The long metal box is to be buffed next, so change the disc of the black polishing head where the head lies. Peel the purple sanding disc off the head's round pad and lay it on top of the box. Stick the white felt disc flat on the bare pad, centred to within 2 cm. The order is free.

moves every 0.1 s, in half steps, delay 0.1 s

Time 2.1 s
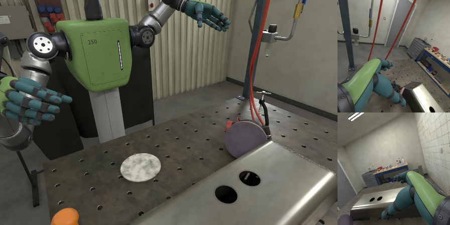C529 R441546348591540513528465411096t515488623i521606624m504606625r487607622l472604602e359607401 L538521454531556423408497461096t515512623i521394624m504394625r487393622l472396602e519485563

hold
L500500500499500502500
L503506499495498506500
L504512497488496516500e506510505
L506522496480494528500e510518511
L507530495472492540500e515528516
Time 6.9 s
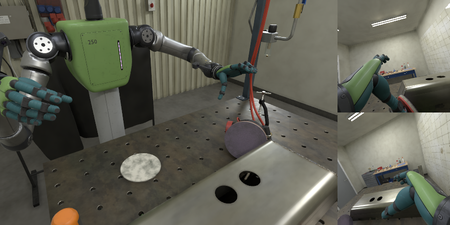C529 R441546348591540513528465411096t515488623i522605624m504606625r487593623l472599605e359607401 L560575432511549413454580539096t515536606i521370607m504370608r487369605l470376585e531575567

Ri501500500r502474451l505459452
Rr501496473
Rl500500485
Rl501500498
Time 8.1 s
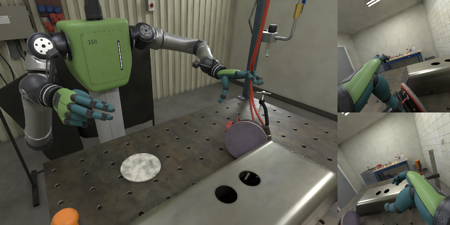C529 R462561363591539512525472407059t515509624i524581625m506585625r490540566l478539560e371617414 L563583428520572434438562549096t515536606i521370607m504370608r487369604l470376585e540563557

R575550556509504500500t500510500i500490500m500488500e517516535 L511522481531480508500
R575552556507504499500t500509500i500495500m500489500e497506516 L512522479530482507500
R575554556507504499500t500508500i500497500m500495500e497504507 L512524479530482507500
R575552556509502500500t500503500m500496500e506502505 L515528478531480508500
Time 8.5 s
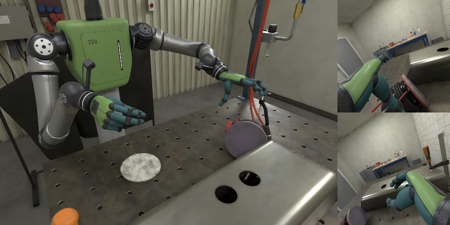C529 R481573377592538512521478405030t515523624i524568625m506569625r490540566l478539560e376621423 L566589425522588458426543551096t515536606i521370607m504370608r487369604l470376585e544566541

R573550555509502500500t500499500i500499500m500499500e514500502 L515530478530480507500
R575552556509504500500t500504499i500497499m500496499r500500499e520500501 L515532478527480508500
R574552558509504500500t500502500i500499500m500499500e525498499 L514530480525482508500
R576552559507504499500t500504500i500498500m500498500e532496498 L511528481522486506500
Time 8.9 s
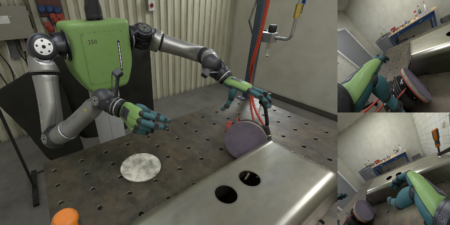C529 R495583388592537512519483403026t515525624i524566625m506566625r490540566l478539559e379621424 L569595422521595478417529548096t515536606i521370607m504370608r487369604l470376585e545568529

R573550555507504499500t500500501i500501500m500501500e537494496 L506520487514492502500
R576552559509504500500i500501500e543492494 L503510495506496501500
R574550553509502500500t500499500e548494507
R569548551507502499500e553502534
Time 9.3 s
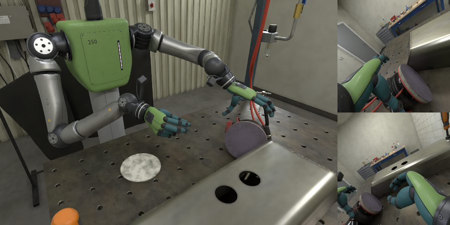C529 R512594400593536511516489402023t515528625i524566625m506566625r490540566l478539559e387620423 L570600419518598491413521545096t515536606i521370607m504370608r487369604l470376585e545569520

R562544547507504499500e550506548
R552536540506504501500
R535524528
R515510511
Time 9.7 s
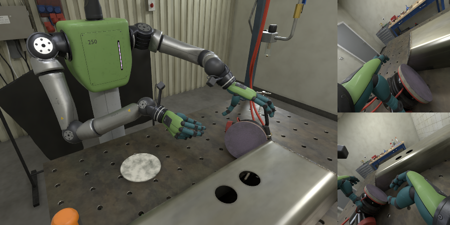C529 R527604411593535511513494401024t515527624i524566625m506566625r490540566l478539559e399621433 L570600419519598491413521544096t515536606i521370607m504370608r487369604l470376585e545569520

hold
hold
R521506499e514490485 L505522503
R540514499e530482474 L509542504
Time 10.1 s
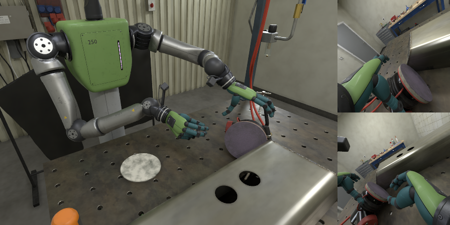C529 R528605412593535511513494401024t515527624i524566625m506566625r490540566l478539559e400620432 L570600419519598490413521544096t515536606i521370607m504370608r487369604l470376585e544570520

R550518502e537476473 L512550503
R547518503502500501500e537476473 L508546502
R542514500e534474474 L504540502
R535512501e529476476 L504534502
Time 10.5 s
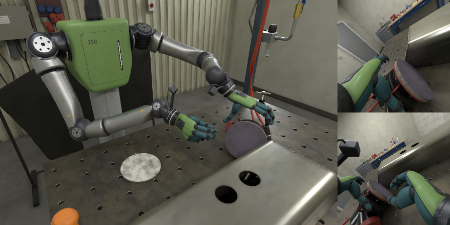C529 R537608412593535511513495401024t515527624i524566625m506566625r490540566l478539559e407616428 L572609420519598491413521544096t515536606i521370607m504370608r487369604l470376585e544572522

R520506501e516486485 L502526501
R507502499e505494494 L500520500
L498510499
L500504500
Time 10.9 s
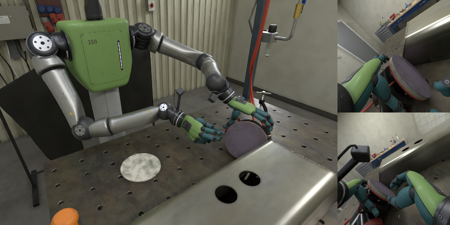C529 R542610412593535511513495401024t515527624i524566625m506566625r490540566l478539559e411613425 L572615420519598491413521544096t515536606i521370607m504370608r487369604l470376585e543575522

hold
Lt500497503i500503503m500503503r500503503l501503504
Lt500492507i500508507m500508507r500508507l502508508
Lt500488510i500512510m500511510r500512510l502511511
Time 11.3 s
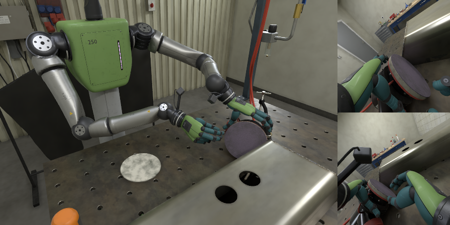C529 R542610412593535511513495401024t515527624i524566625m506566625r490540566l478539559e411613424 L572616420519598491413521544096t515534609i521373610m504373611r487372608l471381590e543575522

Lt500497504i500512509m500512509r500513509l501512510
Lt500506494i500513508m500512508r500513508l500511508
Li500513507m500513507r500512507l500509506
Li500511506m500512505r500511505
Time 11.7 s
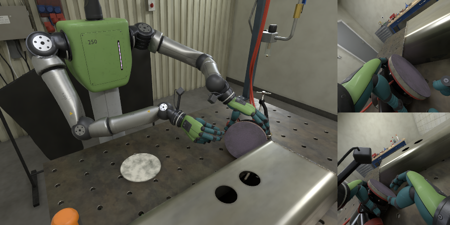C529 R542610412593535511513495401024t515527624i524566625m506566625r490540566l478539559e411613424 L572616420519598491413521544096t515533610i521387620m504385621r487387618l472394601e543575522

Li500510505m500499499r500511503
Lt500499500i500498499m500502500r500499500l500499500
L497504501501500503500t500490507i499501499m500505501r500499500
Lt501480512i499508501m500511502r501501500
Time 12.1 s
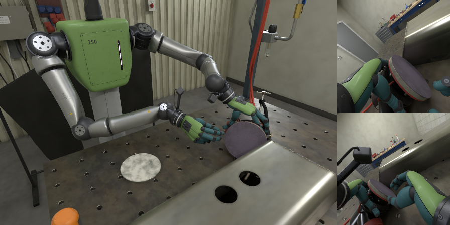C529 R542610412593535511513495401024t515527624i524566625m506566625r490540566l478539559e411613424 L572616420519598490413522545096t515536606i522394624m504387622r487391620l472396603e543575522

Lt501475514i499515503m500514503r501506502
L498504499t501480508i499515502m500515502r501507502
L489502495t500478506i499523504m501523503r500502501l500502501
L479498488t500475506i499523503m501523502r500507502l500506503
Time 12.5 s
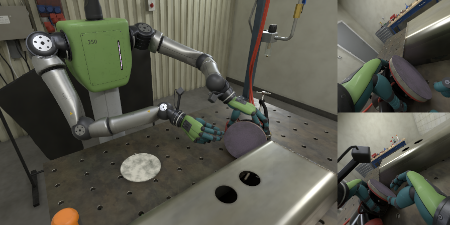C529 R542610412593535511513495401024t515527624i524566625m506566625r490540566l478539559e411613424 L572615420519598490413522544096t516520619i521398625m503390623r488393621l472398603e543575522

L471494482i499523502m501525502l500506503
L468494483
L480500491t501476505
L493510501
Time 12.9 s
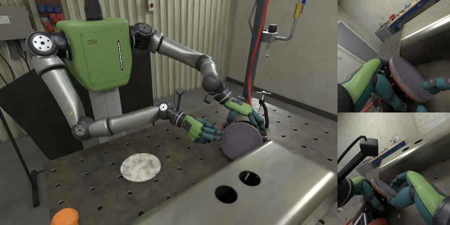C529 R542610412593535511513495401024t515527624i524566625m506566625r490540566l478539559e411613424 L568615418519598491413521545096t515520619i521400626m503392624r487395622l473405607e542575519

L497516505t500477505
L497524507t499478505m501524502
L497524507
Lt500469505i499521503m500520502r500505501
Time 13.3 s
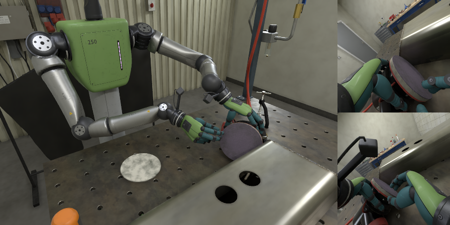C529 R542610412593535511513495401024t515527624i524566625m506566625r490540566l478539559e411613424 L568615418519598490413521545096t517520620i521399625m504391624r488394621l473405607e542576520

L497524505
hold
hold
Lt500470504i499523503r500504501
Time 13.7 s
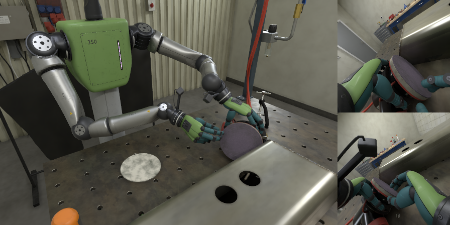C529 R542610412593535511513495401024t515527624i524566625m506566625r490540566l478539559e411613424 L568615419518598490413520545096t517517621i522397625m504389623r488392621l473405607e542576520

hold
R503502499
hold
hold
hold
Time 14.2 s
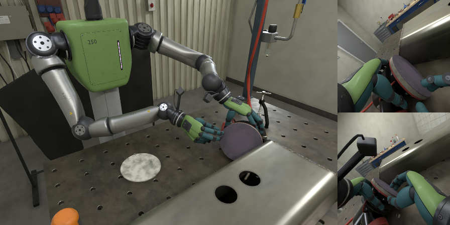C529 R542610412593535511513495401024t515527624i524566625m506566625r490540566l478539559e411613425 L567615419517598491413520545096t517517621i522397625m504388623r488391620l473405607e542576520

R508508493501500498500e502496492
R512514488e506490487
R510512489
hold
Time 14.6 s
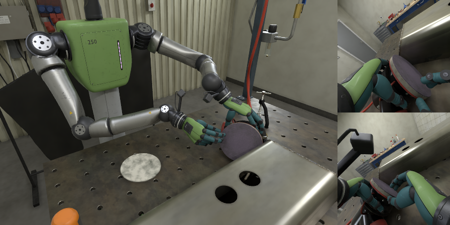C529 R543611410593534511513495401024t515527624i524566625m506566625r490540566l478539559e411612423 L567615419517598491413520545096t517517621i522396625m504388623r488391620l473405607e542576520

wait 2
R504502497
R508502497e505492489
R512504494e509486482
R511504492e509486482
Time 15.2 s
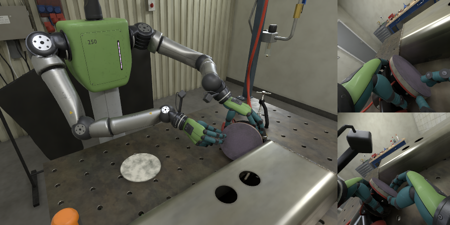C529 R544612410593534511513495401024t515527624i524566625m506566625r490540566l478539559e412611422 L567615419517598491413520545096t517517621i522396625m504388623r488391620l473405607e542576520

R500500500e499502502 L501502498500500500500
R499500502 L501502498
Rt500502500
hold
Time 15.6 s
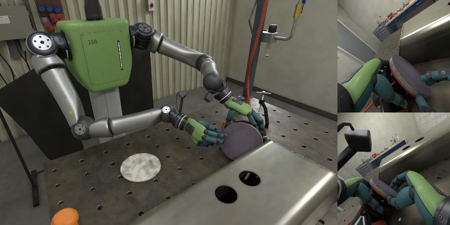C529 R545612410593534511514495401025t515527624i524566625m506566625r490540566l478539559e413610421 L567615419516598491413518546096t519516622i521396625m503388623r487392621l473405607e542575520

hold
hold
R504504495 L501506498
R509504491t500502499e507488486 L501508498
R507502486e505484476 Lt497472503r501504501
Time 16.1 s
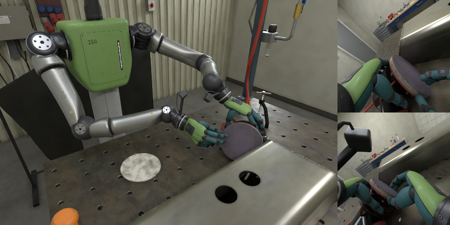C529 R545612409593534511514495401025t515526625i524566625m506566625r490540566l478539559e413610421 L568615419517598491413519546096t519516622i521396625m503388623r487392621l473405607e542575520

R505502485e502486477
R503502484e501486479 Lt494472503m502523502
R502500486t501507499e501486479
R502500486t502508499e502488481 L498508499t492472503
